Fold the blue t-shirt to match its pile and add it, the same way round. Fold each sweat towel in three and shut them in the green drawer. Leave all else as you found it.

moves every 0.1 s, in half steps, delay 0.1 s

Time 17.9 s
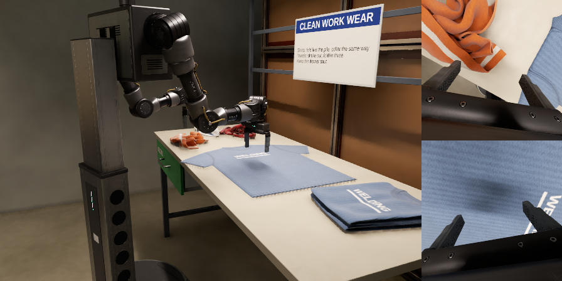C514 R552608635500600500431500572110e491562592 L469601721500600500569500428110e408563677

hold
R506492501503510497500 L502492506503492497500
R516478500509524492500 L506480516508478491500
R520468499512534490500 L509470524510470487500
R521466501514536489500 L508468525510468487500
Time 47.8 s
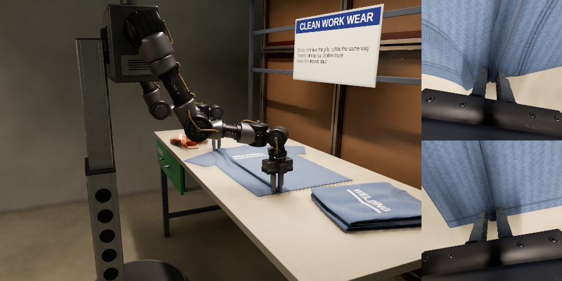C514 R561628554501600500593499536010e486562552 L504628702500600500407500464010e431565677

R500508500498500501495
hold
hold
hold
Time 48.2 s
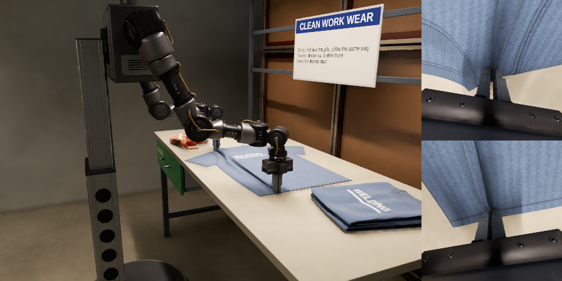C514 R561628554500600499593500536003e487562552 L504628702501600500407501464007e431565677

R500506500
hold
R500508500
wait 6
R500506500
hold
R500508500
hold
hold
hold
hold
hold
R500506500
hold
R500508500
hold
hold
hold
hold
hold
R500506500
hold
R500508500
hold
hold
hold
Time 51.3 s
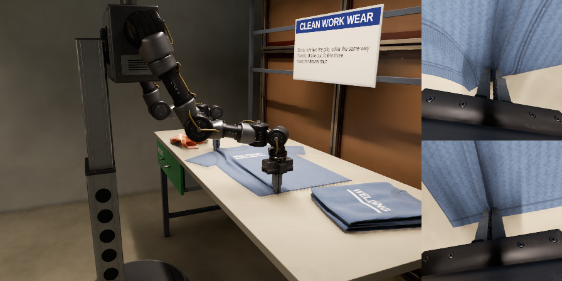C514 R561628554500600499593500536003e487562552 L504628702501600500407501464007e431565677

hold
R500506500
hold
R500508500
hold
hold
hold
hold
hold
R500506500
hold
R500508500
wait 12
R499494498 L497496500
R499482498 L494482499500500503500
R497472497 L496472501500500503495
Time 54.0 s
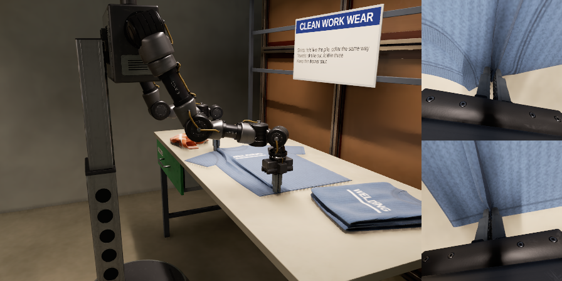C514 R561627554500600499593500536003e486562551 L504627701501600500407501464007e431565677

R497468497 L494468499
R496468495503498500500 L494468499
R497468497 L494470499
R497468497 L494470499
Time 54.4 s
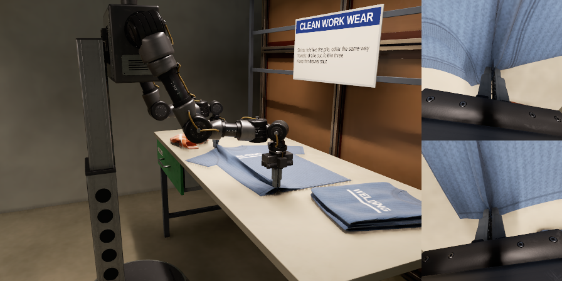C514 R561621554500600500593500537003e485562549 L503621701500600500407499464004e430565676

R497472497 L494472499
R499482498 L496482501
hold
hold
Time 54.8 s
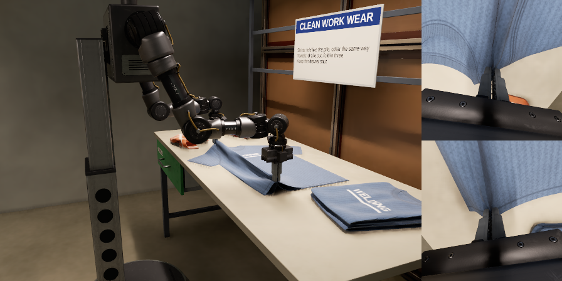C514 R560616553500600501593500537003e485563546 L502616701500600500407500464004e430566674

hold
hold
R499500498 L500500500
hold
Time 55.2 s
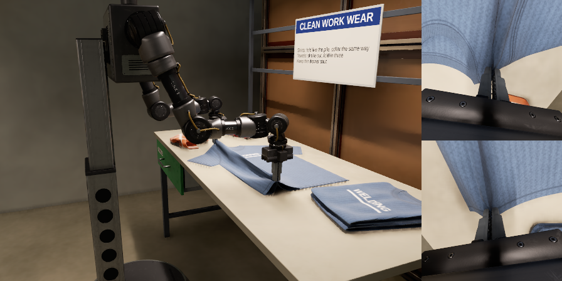C514 R561616553500600501593500537003e485563546 L502616701499600500407499464004e430566675

hold
hold
R503480500502502490500 L505478503504500489500
R507458502506502479500 L509456505508498478500
R507444502508500472500 L510444502511498473500
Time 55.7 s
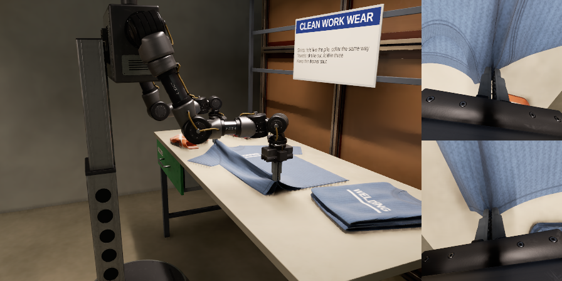C514 R561614553502600501593497537003e484563546 L503614702502600501407502464004e429566674

R507444502510500474500 L507444502511500473500
R510446502510500474500 L508444504510500474500
R511446504510500474500 L509446505510500474500
R511446504509500477500 L512448505509500477500
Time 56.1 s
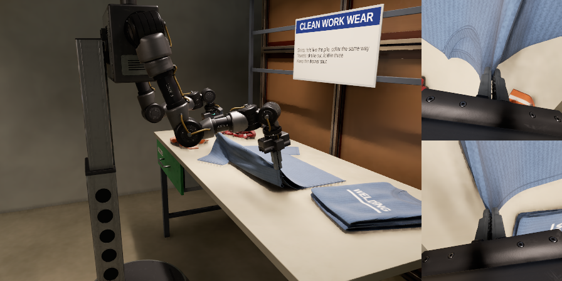C514 R562603554521597508591477536003e477566547 L504602702521597508410523464004e423568671

R511446504508502478500 L512448505509500480500
R514446504507502481500 L514446504507500481500
R514446504507500484500 L512446505506500482500
R514446504506500485500 L512446505506500485500
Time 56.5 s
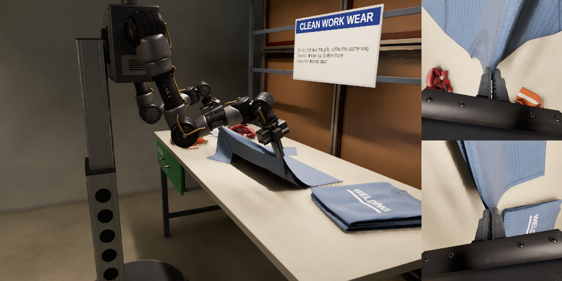C514 R564593554535593513587463533003e474566551 L507593703534593514414537466004e420569670

R514448507504500483500 L515446506506500485500
R515446506504500483500 L514446507507500484500
R514444507506500485500 L514446507507500484500
R512446505506500485500 L512446505507500484500
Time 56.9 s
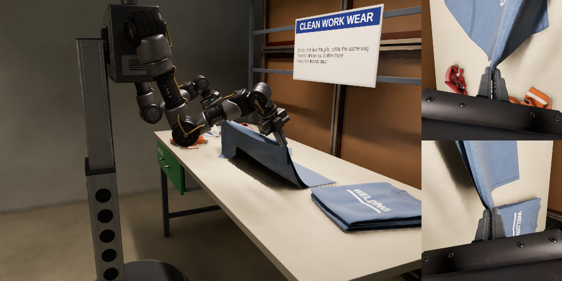C514 R567581556545587517582452532004e475566554 L510581704545588517419548467004e421568669

R512446505507500484500 L512446505506500485500
R514446504507500484500 L514446507506500485500
R514446504506500485500 L515446506507500484500
R514446504506500485500 L514446504507500484500
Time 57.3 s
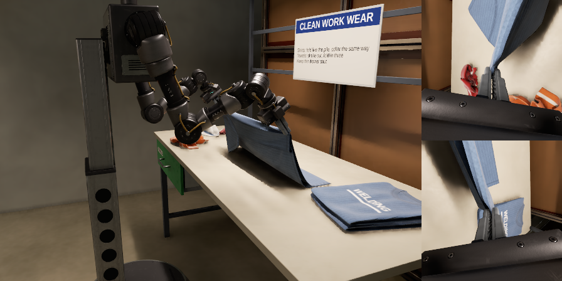C514 R571568557556580522575440529004e478564559 L513569706555581522425559470004e424568669

R512446505504500483500 L512444505507500484500
R512444505504500483500 L514444507504500483500
R514444504506500485500 L514446507506500485500
R515446506507500486500 L514446504506500485500
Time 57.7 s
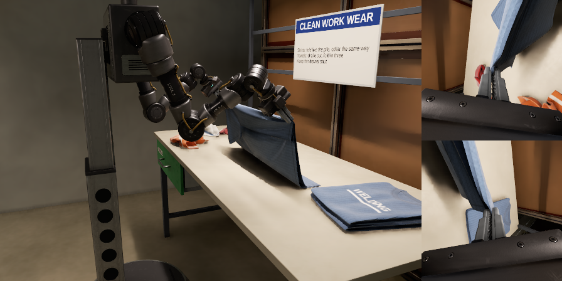C514 R573557558564573524568431527004e481562563 L515557707564573525432569473004e426567670

R514448504506500485500 L512446505507500486500
R512446505506500485500 L512446505506500485500
R512444505506502485500 L512446505506500485500
R512444505504502486500 L512444505506500485500
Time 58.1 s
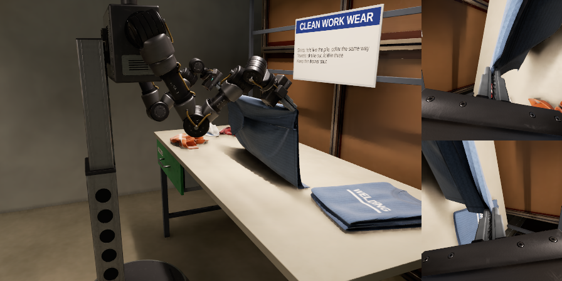C514 R576546559571565528560424524004e485559568 L518546708571565528439576476004e430566671

R514444504504500486500 L512444505504500486500
R514446504506500485500 L515446506506500485500
R515446506507500486500 L515444506506500485500
R512446505505500488500 L512446508507500486500
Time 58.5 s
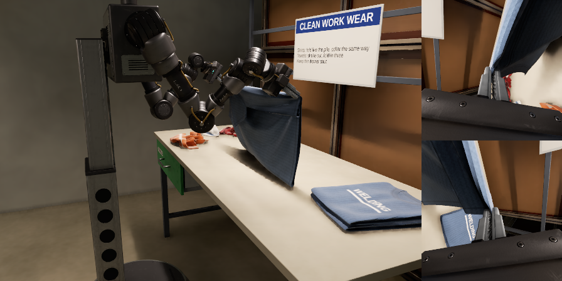C514 R579535560577556530552417520003e490556571 L521535709577556530448583479004e435564672

R512444505504500486500 L511446507504500486500
R511444504506500485500 L509446505504498486500
R511444504506500485500 L510442502504498486500
R507444502504500489500 L507444505505500488500
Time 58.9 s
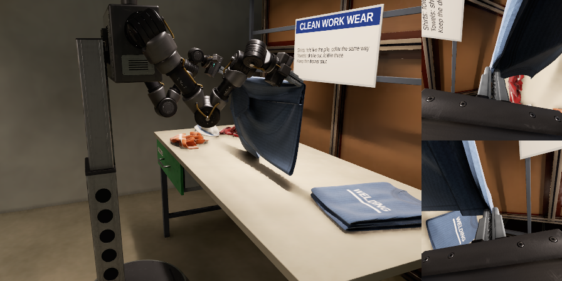C514 R582523561582547532544412517003e495551575 L524523710582548532456588482004e440561674

R504442502504500489500 L505444503505502488500
R503444500504500489500 L503444500505500491500
R504444499504500489500 L503442500505498491500
R504444502505500491500 L503444503504500489500
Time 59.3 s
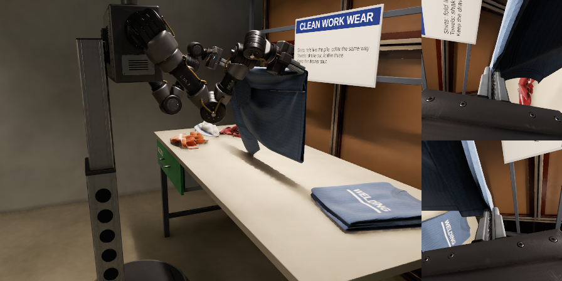C514 R583512562586540533537408514003e501547575 L525512710585540533463592485004e446558676

R503442503504500489500 L503446503504500489500
R503442503504500489500 L504444502504500489500
R503444500502500490500 L504442502505500491500
R504444502505500491500 L504442502504500489500
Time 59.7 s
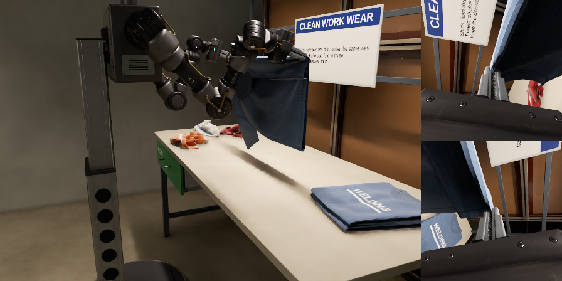C514 R584500562588533534531406512003e506543575 L526500711588533535469594488004e453554679

R504448499505500491500 L503448503505500491500
R501466502 L501466502502500493500
hold
hold
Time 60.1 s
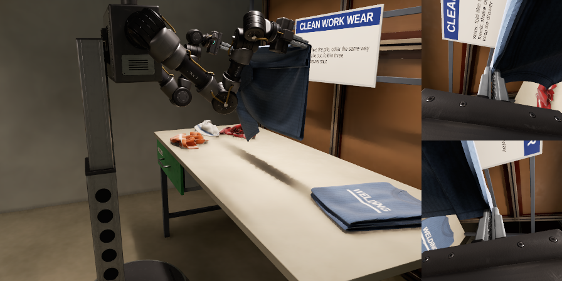C514 R585490562590527535526404509003e511538574 L527490711590527535475596490004e458549680

R499498498
hold
hold
hold
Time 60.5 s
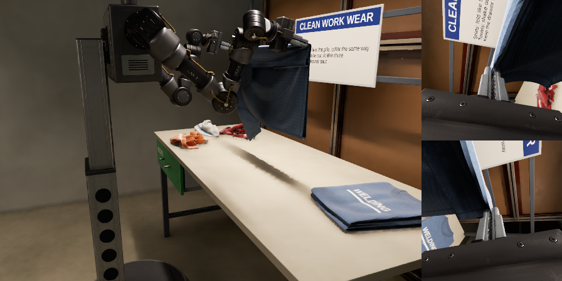C514 R585490562590527535525404509003e511538574 L527490711590527535475596490004e458549681

hold
hold
R501500494 L497500505
R504500492 L496500508
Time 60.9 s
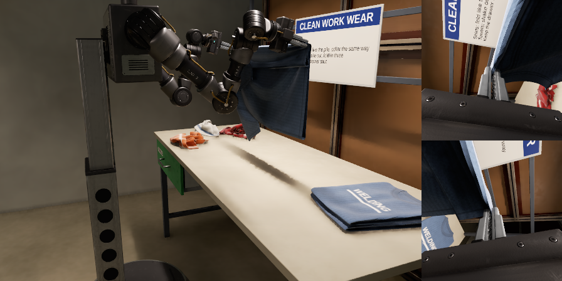C514 R585490562590527535525404509003e511538574 L527490711590527535475596490004e458549681

R502498493 L498498507
L498498504
R499500498499502498500
hold
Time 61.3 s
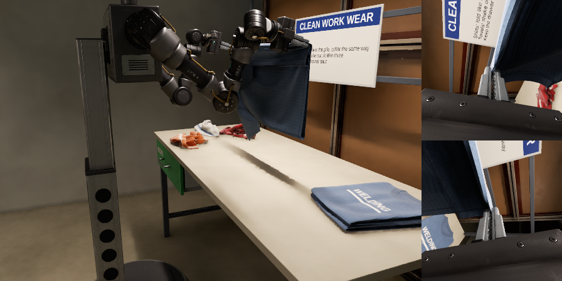C514 R585490561590527535525404509003e512538574 L527490712590527535475596490004e459549680

hold
hold
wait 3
B497500500
B490500500
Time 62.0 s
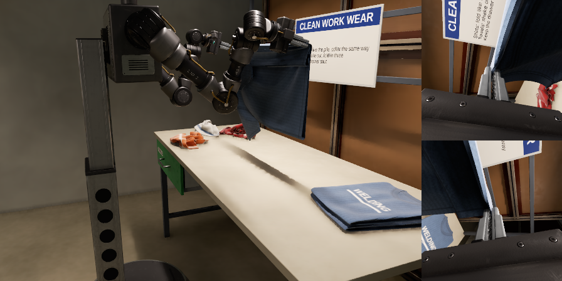C514 R585490561590527535525404510003e511538574 L526490712590527535475596490004e459549680

B479500500
B469500500
R488492495 B458500500
B450500500
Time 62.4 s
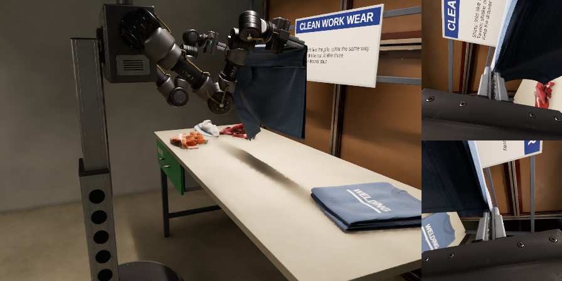C514 R581491560590528534526404510003e504538571 L522491711590527535475596490004e451549677

B443500500
B439500500
B435500500
B433500500
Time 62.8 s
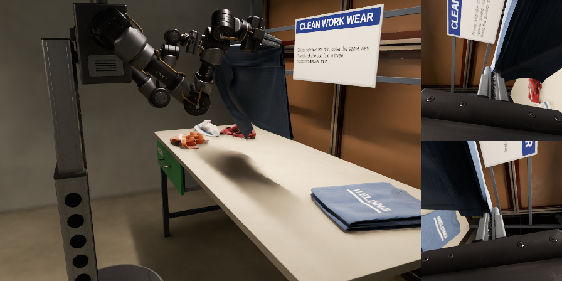C514 R556490550590527535525404510003e482538563 L497490701590527535475596490004e429549668

B432500500
B432500500
B435500500
B441500501
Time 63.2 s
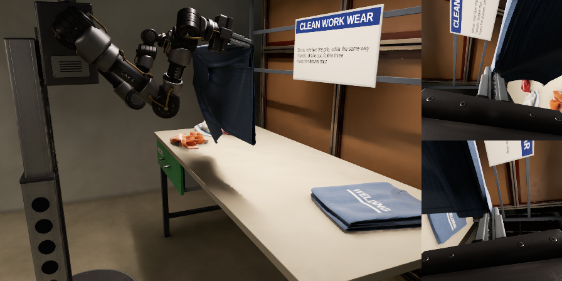C514 R532490541590527535525404510003e455538553 L473490692590527535475596490004e402549658

B447500501
B454500500
B463500500
B472500500
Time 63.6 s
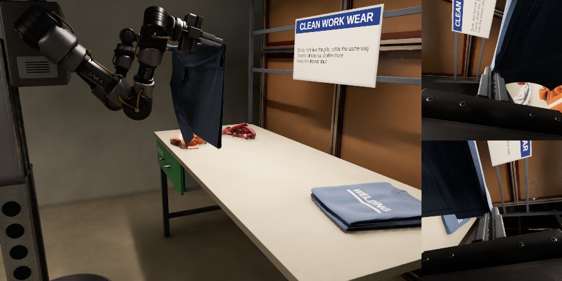C514 R506489531590527535525404510003e433538544 L447489682590526535476596490004e380549650

B483500500
hold
hold
R508504504 L508504504 B500500500
